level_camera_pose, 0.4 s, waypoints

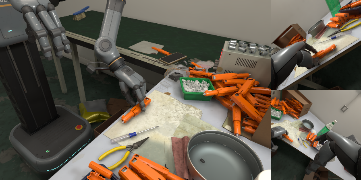R -201 156 403, 0 100 0, 82 0 -58, 96, tips 17 -13 122, 29 106 123, 6 107 125, -18 107 121. L 4 422 518, 17 98 -13, -81 21 54, 0, tips 25 -51 117, 27 -90 127, 6 -44 75, -13 -40 67. Camera 1192, 1 57 82, 100 -2 0
R450539351500600500582500442096t500500500i500500500m500500500r500500500 L501605379517598487419521554000t500500500i500500500m500500500r500500500

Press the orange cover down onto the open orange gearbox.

L501605379516598487419521554000t502488493i500503500m500500499
